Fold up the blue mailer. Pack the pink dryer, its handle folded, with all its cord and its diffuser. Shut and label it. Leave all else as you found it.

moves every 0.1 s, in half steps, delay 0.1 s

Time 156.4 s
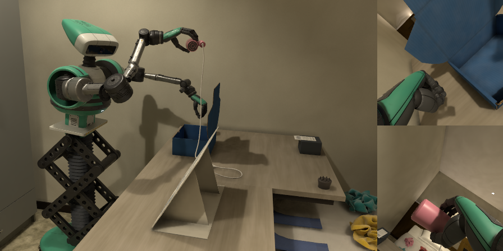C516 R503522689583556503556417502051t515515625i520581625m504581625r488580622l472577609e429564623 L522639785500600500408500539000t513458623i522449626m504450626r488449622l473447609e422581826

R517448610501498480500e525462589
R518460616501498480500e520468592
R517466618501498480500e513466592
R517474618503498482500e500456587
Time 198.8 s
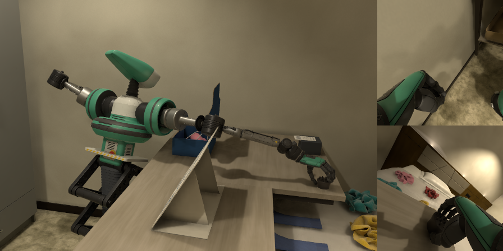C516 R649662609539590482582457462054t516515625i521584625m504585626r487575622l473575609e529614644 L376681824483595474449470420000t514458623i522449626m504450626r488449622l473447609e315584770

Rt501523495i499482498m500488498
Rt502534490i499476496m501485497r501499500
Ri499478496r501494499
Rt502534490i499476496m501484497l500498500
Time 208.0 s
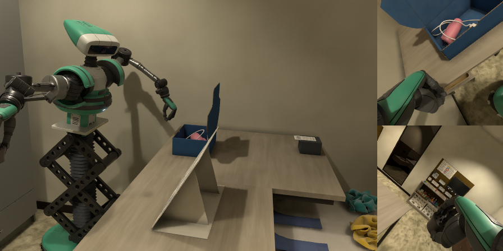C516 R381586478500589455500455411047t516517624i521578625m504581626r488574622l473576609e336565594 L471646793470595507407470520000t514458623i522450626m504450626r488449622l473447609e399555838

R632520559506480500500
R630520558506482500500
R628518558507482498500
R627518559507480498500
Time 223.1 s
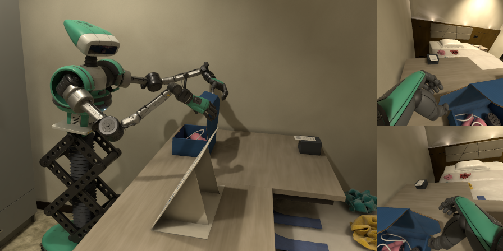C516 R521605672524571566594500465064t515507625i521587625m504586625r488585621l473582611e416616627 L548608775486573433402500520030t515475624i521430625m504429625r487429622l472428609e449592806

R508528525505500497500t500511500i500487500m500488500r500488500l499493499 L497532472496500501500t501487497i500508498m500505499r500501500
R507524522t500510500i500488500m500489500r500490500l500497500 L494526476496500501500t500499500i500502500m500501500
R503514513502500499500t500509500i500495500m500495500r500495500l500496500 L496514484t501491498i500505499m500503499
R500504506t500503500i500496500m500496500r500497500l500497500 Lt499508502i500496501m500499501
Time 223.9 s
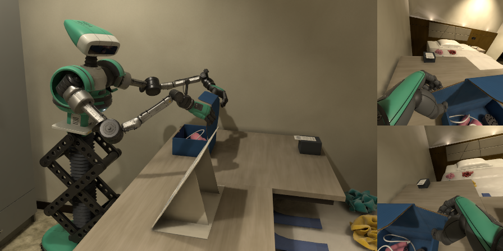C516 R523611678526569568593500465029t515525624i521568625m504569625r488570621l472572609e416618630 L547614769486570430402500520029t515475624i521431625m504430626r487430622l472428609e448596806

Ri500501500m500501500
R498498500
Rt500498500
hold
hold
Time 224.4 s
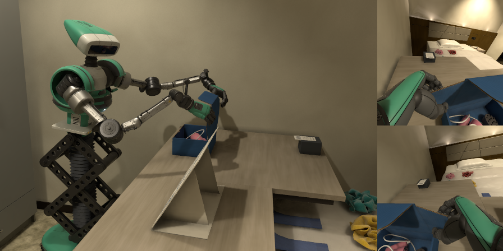C516 R523611678526569568593500465030t515524624i521569625m504570625r488570621l472572609e416618629 L547614769486570430402500520030t515476624i521431625m504430626r487430622l472428609e448596806

hold
Rt500503500i500498500m500498500r500498500l500497500 Lt500496500i500502500m500503500r500503500l500503500
Rt500505500i500496500m500495500r500496500l500495500 Lt500494500i500505500m500506500r500505500l500505500
Ri500496500r500496500l500495500 Lr500505500l500505500
Rt500504500i500495500m500495500r500496500l500495500 Lt500495500i500505500m500506500r500505500l500505500
Rt500504500i500495500m500495500r500496500l500495500 Lt500496500i500505500m500506500r500505500l500505500
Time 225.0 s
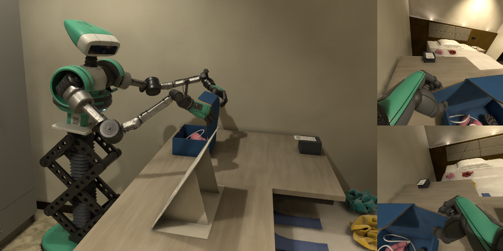C516 R523611678526569568593500465022t515529624i521566625m504565625r488566621l472567609e416618629 L547614769486570430402500520019t515470624i521436625m504436626r487435622l472432609e448596806

Ri500495500m500495500r500496500l500494500 Lt500496500i500505500m500506500r500505500l500505500
Rt500503500i500495500m500495500r500496500l500494500 Lt500496500i500505500m500506500r500505500l500506500
Rt500504500i500495500m500495500r500496500l500494500 Lt500496500i500505500m500506500r500505500l500505500
Ri500495500m500495500r500496500l500494500 Lt500495500i500505500m500506500r500505500l500506500
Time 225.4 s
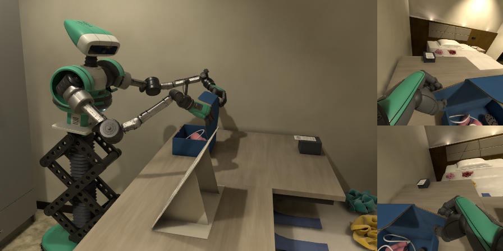C516 R523611678526569568593500465011t516533624i521559625m504559625r488560621l472559609e416618629 L548614769486570430402500520007t515465624i521442625m504444626r487442622l472440609e448596806

Rt499504500i500495500m500495500r500496500l500494500 Lt500495500i500505500m500506499r500506500l500506500
Rt499504500i500495500m500495500r500496500l500495500 Lt500495500i500506500r500506500l500506500
Rt500504500i500494500m500495500r500496500 Lt501494498i500503499r500507500l500507500
Rt500504500m500496500r500496500 Lt502480492i499509496m501506497r500503499
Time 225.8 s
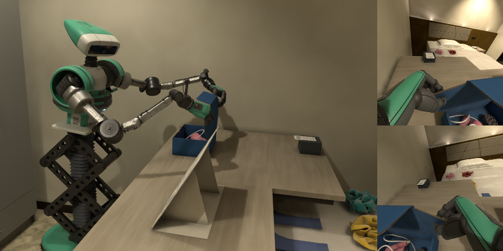C516 R523611678526569568593500465002t515537624i521554626m504554626r488556621l472554610e416618629 L547614769486570430402500520001t515463625i521447626m504447626r487447622l472446609e448596806

Rt500501499i500498499m500499499r500494500l500498500 Lt504468483i499514492m501509495r501506497
Rt501514494i499492496m500497497r500493500l500496500 Lt505465481i499516492m501510495r501507497
Rt503527488i499486493m501493496 Lt505465481i499517491m500511494r501506497
R498498501500502500500t505535482i498481490m501491495r501495498 L498498501500498500500t504466482i499517492l500501500e496496509
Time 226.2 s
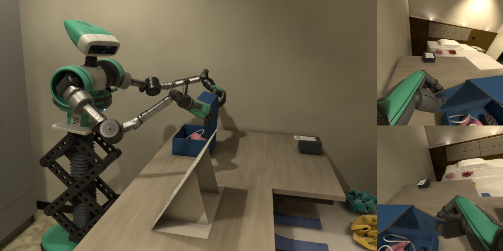C516 R523611678526569568594500465000t515538624i521553626m504552625r487550622l472551610e416618629 L547614769486570430402500520000t515460624i519448625m504448625r487448622l472450609e448597806

R493498502502512499500t504533483r501494497 L491500504498486501500r502506497
R486500505502522499500i497480491e488514499 L483500504496472501500r501505498
R481500510505530497500m500492496e483522502 L474502504494460500500
R479500511505536497500 L470502503492454500500
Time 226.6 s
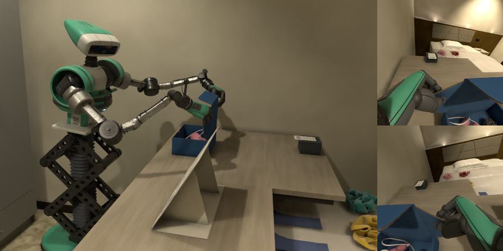C516 R522611678533568565590500455000t516540624i521552625m504551624r487550622l472549610e414621630 L546614769495569428400501508000t514460624i518448625m501448625r487449622l472451609e440600815

R478502513507538498500i499481490 L468502502491452502500
R480502513505540497500 L468504498491450502500
R480502520504544499500 L467504492493450502500
R479502526502548499500 L467504485494450500500
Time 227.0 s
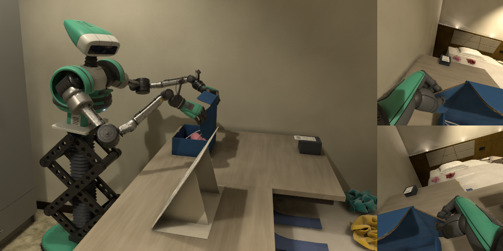C516 R518611681551565557575499434000t515539624i520551625m504551625r487551622l472549610e412626635 L541614769520565427403501474000t514460624i518449624m501448625r487448622l472451609e427597827

R479502532502550499500e517500537 L468506479496452501500
R481502534502550499500e530480526 L469506476496452501500
R484502537503550497500e537474532 L470508472496450499500
R488504540503550495500e535482556 L472508466495450497500
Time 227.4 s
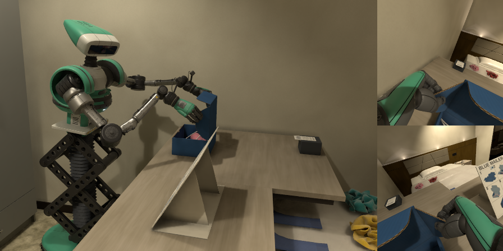C516 R515612686568563537548500412000t515540624i520552625m504552625r487550622l472549610e416624642 L535614766544563436417501444000t514460624i518448625m502449625r487450621l472451609e423598829

R490504547504550493500e530488576 L471510461493450496500
R489508551502546490500 L471512460491452494500
R482516545502536484500 L467522469486462488500t504466482i502519491m503509496r501502499
R471526534505526474500 L459532481483474479500
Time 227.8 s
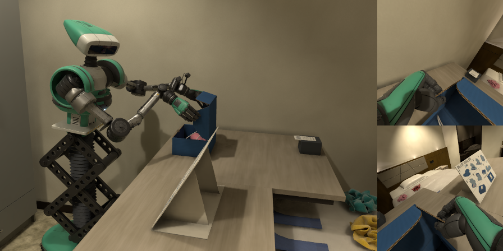C516 R513612693581558513516499401000t515540624i520553625m504551624r487548621l472549610e421623656 L530615760566558452441501419000t515460624i518447625m502449624r487452621l472451609e426608823

R455538522505514466500t503533483i500479490m501494497e459544506 L451546498480486472500
R449548514504504460500 L447556505477496467500t502467482r500501500
R450558510505500456500 L450564508476502465500e419534518
R456562509505498456500 L457572506476504465500e411564494
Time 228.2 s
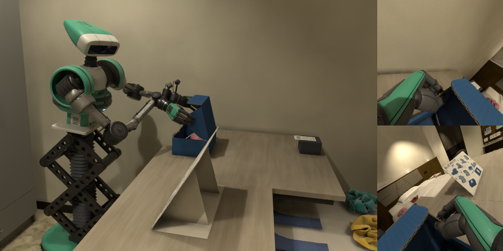C516 R502620697595532506507499400000t515539624i520552625m504552624r487549622l472549610e411632654 L519623761582532452449501414000t516460624i520447625m504448625r488451621l472451609e414612827

R466562510504498462500 L466572504479502470500e412580473
R475558510502496468500i500481491r502493497 L473568501480502472500e406594447
R482548508502496476500 L481560501486502482500t502466482i500518492r501505498e410594433
R492528506 L489544501492502492500e440560452
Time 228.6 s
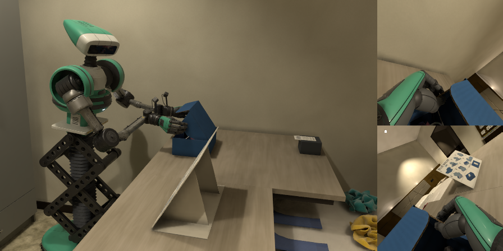C516 R497630698599510507507499400000t514539624i520552625m504552625r487551622l472549610e404637651 L513631762586509449449501414000t515460624i520447625m504447626r487449622l472451609e396629819

R501510504503498497500 Le476520479
Rt505533483r502490495 Lt502467482i502519491m501512494r501507497
hold
Rt503527487i500484493m500494497r501492496
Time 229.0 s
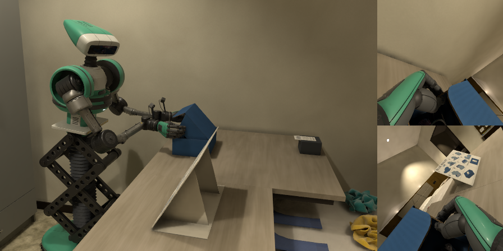C516 R496632699600506507507500400000t514539624i519552625m504553625r487552623l472549610e404637651 L512633763586505449449501414000t515460624i519448625m502447626r487449623l472451609e393632816

R504500501t501511496i500494498m500497499r501497499 L503512497i501517492e497504497
R502500500t500499500i499500500m500501500r500501500 L502508499e493508494
R500500500t500499500i499501500r500501500l500502500 Le490510491
Rt500499500i500502500m500502500r500502500l500503500 L502506499i502518491m503512494e490508489
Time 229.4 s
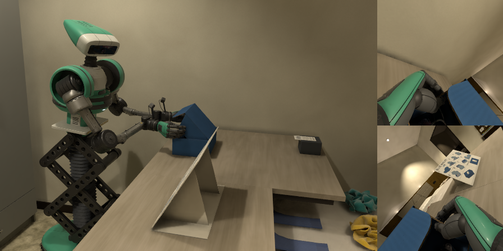C516 R495632699600506507507500400002t513537624i519553626m504554625r487553623l473549610e403638651 L512633763586505449449501414000t514461624i517448624m502447626r487449623l472451609e392633815

R500500502t500499500i500502500m500502500r500502500l500504500 L502504499e490508489
R496500501t501496500i500507500m500506500r500506499l500505500 L502504499e492508490
R472500497t501490500i500514500m500513500r500515498l499515500e472516497 Lt501466482i499515493e495506495
R444498492t501485500i501519498m501514499r501519499l499520500e453524490
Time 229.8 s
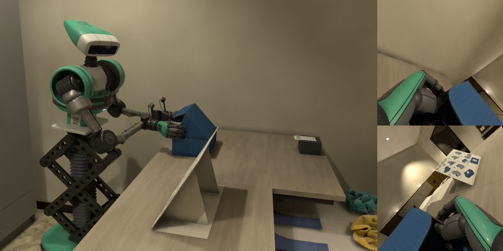C516 R493631699599507508508500400012t514533624i519561626m504560625r487559622l472556610e402639650 L513633763586506449449501414000t515461624i520448624m505448626r487449623l472451609e390635812

R425496487t501482500i501518499m500518499r501520499l498521500e455520476
R423492484500500502500t501488500i501511500m500512500r501512500l500514500e468508463 Li503517492r502508496
R442480477497490512500i501504501r500505500l501509499e475498444
R463466466492476523500m500502501e479488422
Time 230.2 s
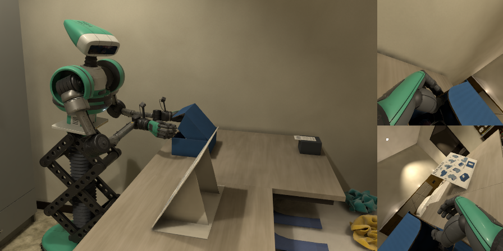C516 R480630697599509509509500400045t515517624i520578625m504577625r488578622l471577610e394641643 L513633762586506449448501414000t514461624i518448624m505448626r487449623l472451609e390635812

R485452455489464534500e483474405 Li501515493
R498442452488458540500l500501500e494460403
R508434467483456543500e515454425
R513432489475460541500e540454459
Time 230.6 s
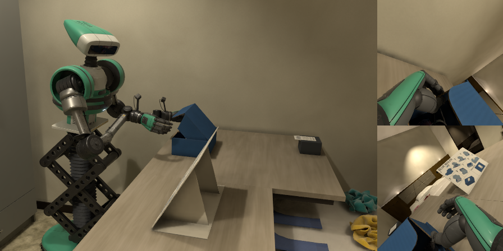C516 R476621689589533531534498406046t515516624i521577626m504578626r487578622l472580609e392634625 L513633762586506449448501414000t515461624i520448625m505448626r487449622l472451609e390635812

R518430517463464538500e575456499 Li499514494
R524428537456468536500e601450532
R528432553450470535500e614440554 L500504500
R530430559448472534500e613426566 Li501515493
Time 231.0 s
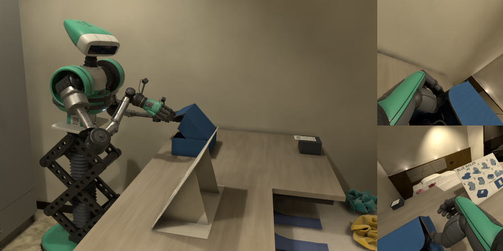C516 R480607695565567536559485421046t515516624i521577626m504578626r487578622l472580609e411624629 L512633762586506449449501414000t515461624i519448625m505448626r487449623l472451609e390635812

R528442569447472530500e601420573
R525452579446472523500e584418573 Li499514494
R522472592443472512500e568422573 Li494506497m500510495r501508496
R521484602442470500500e553428576
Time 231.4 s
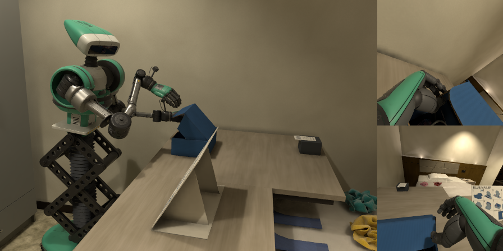C516 R485599707547586520575473439046t515516624i521577626m504578626r487578622l472580609e429608644 L513633762586506449449500414000t515461624i524449625m505448626r487449622l472451609e390635812

R521500613442470493500e540434576 Li497512494
R523506613442470491500e533420572
R531514587454476494500e524422552
R542522552472484497500e515436529 Lt503466482i499514494m501511494
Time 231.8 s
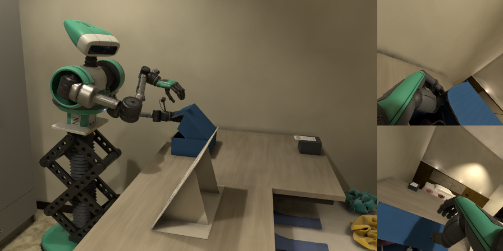C516 R489599728549587493583452471046t515516624i521577626m504578626r487578622l472580609e436592658 L512633762586506449448501414000t514461624i521448625m504448626r486449622l472451609e390635812

R549532519488492497500e509458504
R550536498e505466489
R542542490e503474482 Li499513494r503509495
R529542493e501482488
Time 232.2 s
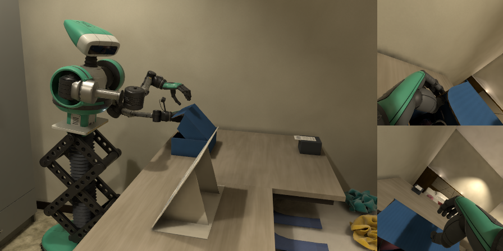C516 R499605731550586487583448480046t515516624i521577626m504578626r487578622l472580609e437584658 L512633762586506449448501414000t514461624i522448625m504448626r486449622l472451609e390635812

R516532496e501492494 Li498512495
Li496511495
hold
hold
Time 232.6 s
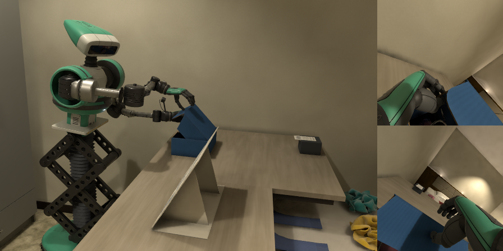C516 R502610730550586487583449479046t515516624i521577626m504578626r487578622l472580609e438583658 L512633762586506449448501414000t515461624i521448625m504448626r488449622l472451609e390635812

Li499513494
hold
hold
R502502500
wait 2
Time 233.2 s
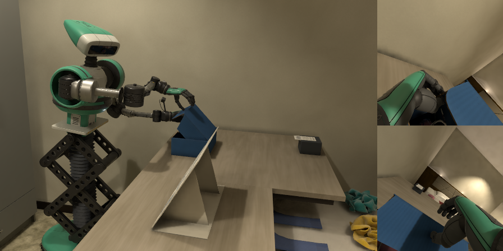C516 R502610730550586488583449479046t515516624i521577626m504578626r487578622l472580609e437583658 L512633762586506449448501414000t515461624i521448625m504448625r488449622l472451609e390635812

Rt500500501
hold
hold
hold
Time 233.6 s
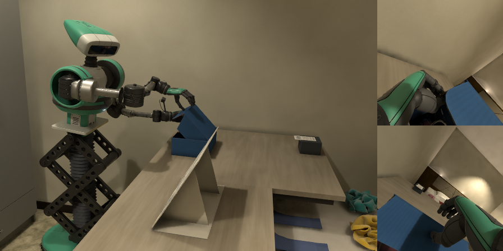C516 R502610730550586488583449479046t515516625i521577626m504578626r487578622l472580609e437583658 L512633762586506449448501414000t515461624i521448625m504448625r488449622l472451609e390635812

R500502500 Lt502474488i500510496m500508496r500506497e495502497
L498500501t500491497i500503499m500503499r500502499e490506491
L497500503t500501500i500499500m500499500r500499500e486508488
R499504498t500500499 L497500503t500501500i499499500l500498500e486508488
